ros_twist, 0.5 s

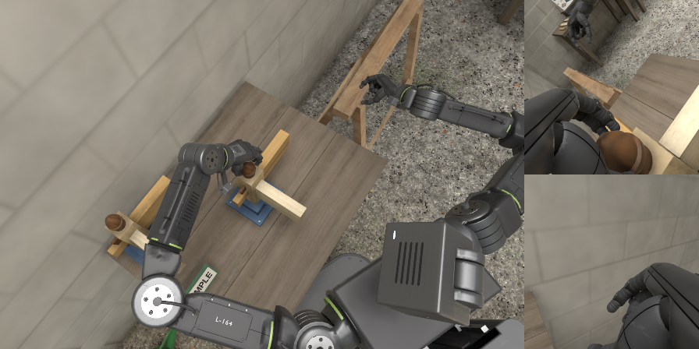R 522 -291 237, 42 49 -77, 85 -51 14, 23, tips 12 15 104, 13 64 105, 6 37 62, -8 33 55, -18 33 50. L 496 115 270, 0 -1 -100, -10 99 -1, 41, tips 13 -13 104, 20 -66 105, 5 -66 106, -8 -34 55, -18 -33 49. Base. Camera 142 232 1147, 33 -15 -93, -53 -85 -6

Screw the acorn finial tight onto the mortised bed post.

right_twist: {linear: {x: 0.000, y: 0.000, z: 0.000}, angular: {x: 0.00, y: 0.00, z: 0.00}}
right_gripper: {position: 0.023}
right_thumb: {thumb_x: 0.000, thumb_y: 0.000, thumb_z: 0.000}
right_index: {index_x: 0.000, index_y: 0.000, index_z: 0.000}
right_middle: {middle_x: 0.000, middle_y: 0.000, middle_z: 0.000}
right_ring: {ring_x: 0.000, ring_y: 0.000, ring_z: 0.000}
right_little: {little_x: 0.000, little_y: 0.000, little_z: 0.000}
left_twist: {linear: {x: 0.001, y: 0.004, z: 0.001}, angular: {x: 0.01, y: 0.00, z: 0.95}}
left_gripper: {position: 0.041}
left_thumb: {thumb_x: 0.000, thumb_y: 0.000, thumb_z: 0.000}
left_index: {index_x: 0.000, index_y: 0.000, index_z: 0.000}
left_middle: {middle_x: 0.000, middle_y: 0.000, middle_z: 0.000}
left_ring: {ring_x: 0.000, ring_y: 0.000, ring_z: 0.000}
left_little: {little_x: 0.002, little_y: 0.002, little_z: 0.002}
cmd_vel: {linear: {x: 0.000, y: 0.000}, angular: {z: 0.000}}
